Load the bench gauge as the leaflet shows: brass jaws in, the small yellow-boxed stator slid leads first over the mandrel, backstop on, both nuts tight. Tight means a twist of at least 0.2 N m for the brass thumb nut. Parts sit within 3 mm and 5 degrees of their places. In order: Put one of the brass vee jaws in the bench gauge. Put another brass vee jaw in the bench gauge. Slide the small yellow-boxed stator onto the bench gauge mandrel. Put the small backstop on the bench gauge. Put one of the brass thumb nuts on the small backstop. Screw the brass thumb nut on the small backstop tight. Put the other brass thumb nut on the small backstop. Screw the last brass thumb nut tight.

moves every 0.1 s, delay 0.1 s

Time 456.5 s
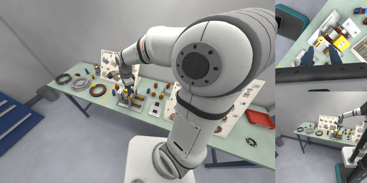C550 R486618353500600502457499590038e529518281 E504549

R499500500 B500500563
B501501572
R499500499 B501501582
B502501594
R499500499500499500500 B503502603
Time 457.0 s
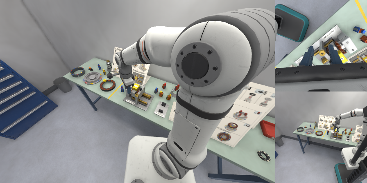C550 R486618353500600502457499590038e529518281 E504549

B503502611
B502502619
B501503622
B501505623
B501506626
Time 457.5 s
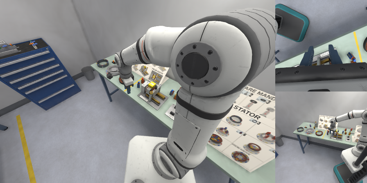C549 R486618353500600502456498590038e529518281 E504549

B501507627
B503509625
R498502502 B502509624
B499507621
B502511615
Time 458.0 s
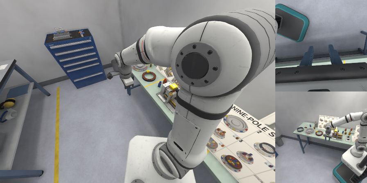C550 R486619353500600501457499590038e530518279 E505549

B504515601
B501509586
B499508585
B501512580
B500512572
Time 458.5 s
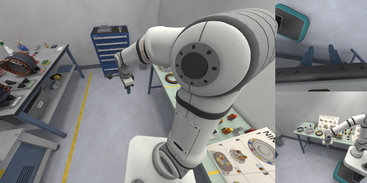C549 R485617354499600502456498590038e527518283 E504549

R502501502 B497509565
B499512560
R498502503 B500514547
B497511536
B497512532
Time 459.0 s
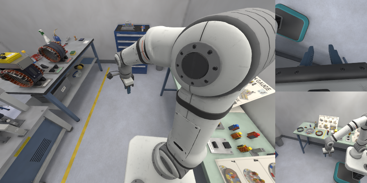C550 R486619353500600501456499590038e531517279 E504549

B497513523
R498502503
R503499500500501500500 B500513510
B505513507
B511513504
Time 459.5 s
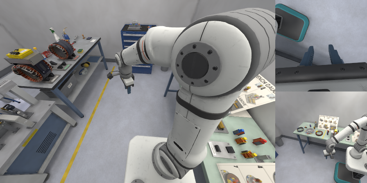C549 R486618353500600502457498590038e529518281 E504549

R499501502 B516513497
B522512492
B527512487
B531511484
B536511483
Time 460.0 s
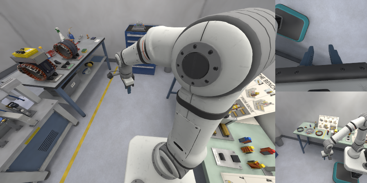C549 R486618354500600502457498590038e529518281 E504549

B540510482
B544509482
B547509482
B550508482
B553507482
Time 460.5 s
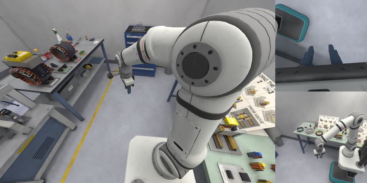C549 R486618353500600502457499590038e529518281 E504549

B555507481
B557506481
B559505481
B560504481
B560504481
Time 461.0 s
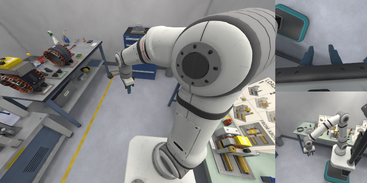C549 R486618353500600502457498590038e529518281 E504549

B560503481
B560502481
B559501480
B558500480
B556500481
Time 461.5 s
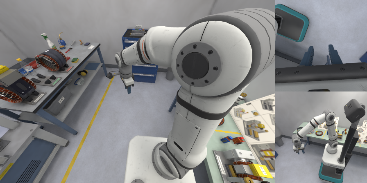C550 R486618353500600501457499590038e529518280 E504549

B553499482
B550498483
B548498484
B545497487
B541497489
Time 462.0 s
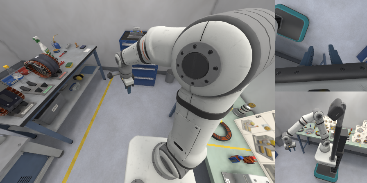C549 R486618353500600502457499590038e529518281 E504549

B536497491
B532496494
B527496496
B523496499
B518496502
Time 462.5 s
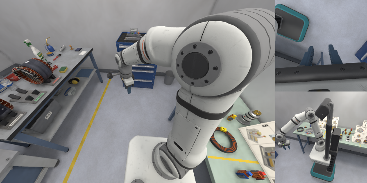C550 R486618353500600501457499590038e529518280 E504549

B513496503
B507496504
hold
hold
hold
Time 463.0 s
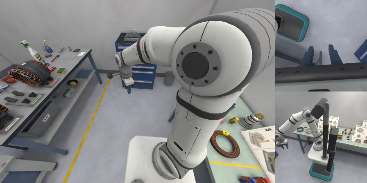C550 R486618353500600501457499590038e529518281 E504549

hold
B500500500
E489500
E465498
E433496
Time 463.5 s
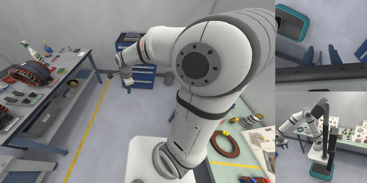C549 R486618353500600502457499590038e529518281 E504549

E398493
E370491
E349490
E340489
E342490
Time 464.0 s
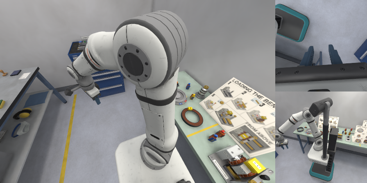C548 R430619331499600501419499559038e502518288 E476547

E355490
E379492
E412494
hold
hold
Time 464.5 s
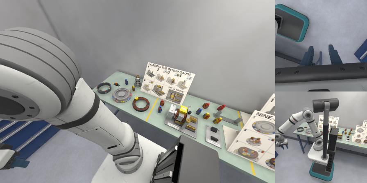C545 R381620260499600500400499492038e464519274 E436545

hold
hold
hold
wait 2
R500503514500494500500
R499507531500487500500
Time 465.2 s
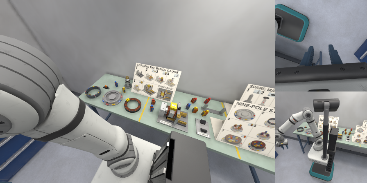C545 R379620250498600500401499484038e461519271 E431544

R499511548500479500500
R499513557500475500500
R500514563500472500500
R500515566500471500500
R500516567500471500500
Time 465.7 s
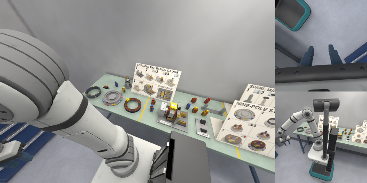C545 R379625273499600499413499452038e460519276 E431544

R500516567501471500500
R501516567501470500500
R501515567501470501500
R501515567501471501500
R500515568501471500500
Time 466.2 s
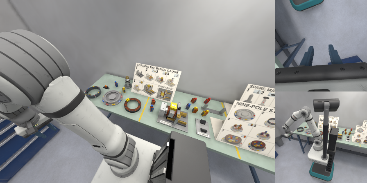C545 R380633306499600499447498415038e454521285 E431544

R499515568501471500500
R500516568501470500500
R500515567501470501500
R500515567501470500500
R500515568501471500500
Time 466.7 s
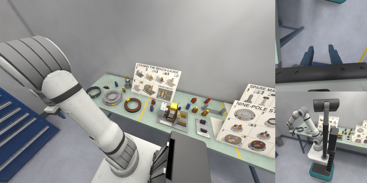C545 R381641339500600499495499400038e445527300 E431544

R500516568501471500500
R500516568501471501500
R500515568501470501500
R500515569501470501500
R500516568501471500500
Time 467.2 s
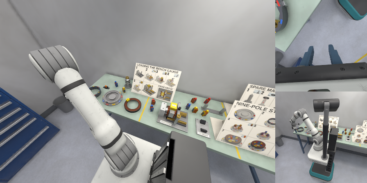C545 R382648373500600499544499410038e438538319 E431544

R500516567501471500500
R501515563501472501500
R501513554501476501500
R501510542501482501500
R500506524501490500500
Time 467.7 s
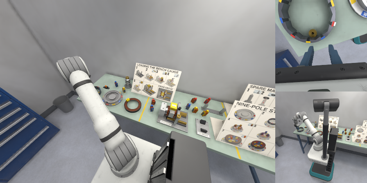C545 R383656404500600499581499441038e434555339 E431544

R500502509501496500500
hold
hold
hold
R500503501500500500494
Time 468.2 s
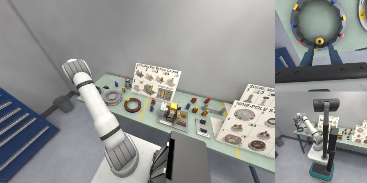C545 R383657410500600500586500448038e433559342 E431544

R500506502
R499510504
R499512504
R499511504
R500508503
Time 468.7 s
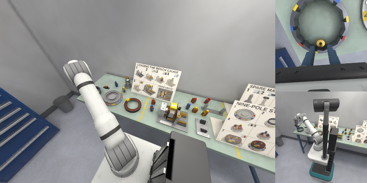C545 R383661412500600500586500449032e433562344 E431544

R500504502
hold
R500500500
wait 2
R500501500
R500503500
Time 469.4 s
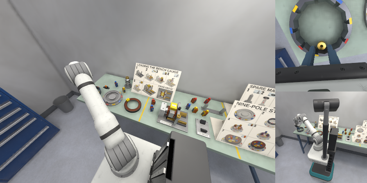C545 R383663412500600500586500448032e432563345 E431544

R501506500
R501508501
R501511501
R500512500
R500513499
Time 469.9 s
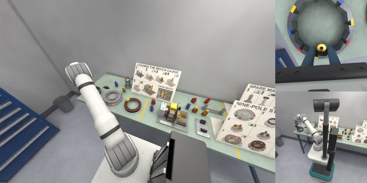C545 R383666413500600500586500448032e432565346 E431544

R500511500
R500510500
R500507500
R500504500
R500501500
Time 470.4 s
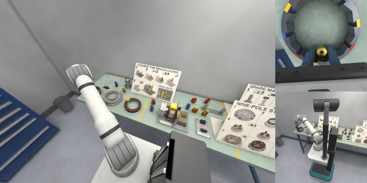C545 R383672413500600500586500449032e431567347 E431544

hold
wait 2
R500500499
R499500498
hold
hold
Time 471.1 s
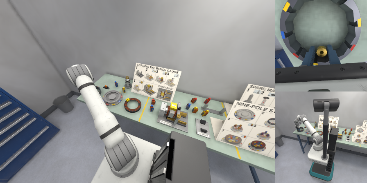C545 R383672412500600500586500449032e430567347 E431544

hold
R501499500500500500468
hold
hold
R500500500
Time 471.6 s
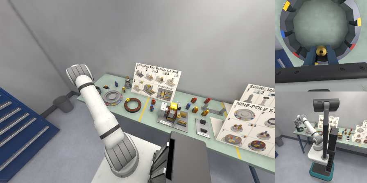C545 R383672412500600500586500449026e431567347 E431544

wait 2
R500499500
R501494501
R502486502
R506477502
R511472501500501500500
R521471498500502500500
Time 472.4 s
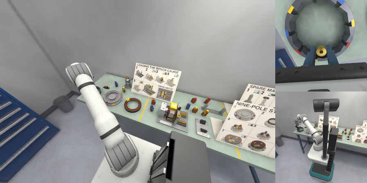C545 R384666413500600500586500448026e432565346 E431544

R531473494500503500500
R544478491500503500500
R554483488500504500500
R562487486500505500500
R565488485500505500500
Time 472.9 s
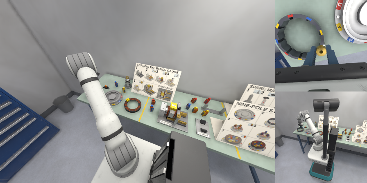C545 R404655409499600500583501444026e443550340 E431544

R566489484500505499500
R565489484500505499500
R565489484500505499500
R566489485499506500500
R566489485499506500500
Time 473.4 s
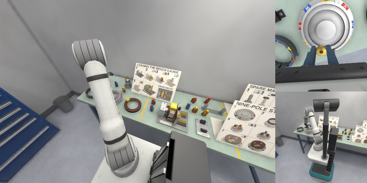C545 R436650400500600501577501437026e461535331 E431544

R565489485500505500500
R565489485500505499500
R565489485500505499500
R566489485500505499500
R566489485500505499500
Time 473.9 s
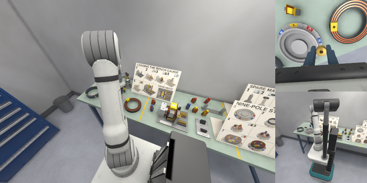C545 R469644392499600501571501430026e476527321 E431544

R565489485500505499500
R565489486500505500500
R565489486500505500500
R566489486500506499500
R565490486500506499500
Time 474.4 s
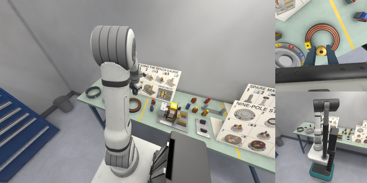C545 R501639384499600501564502423026e488523312 E431544

R565489486500505499500
R566489485500505499500
R566489486500505499500
R566489486499505500500
R566489486499505500500
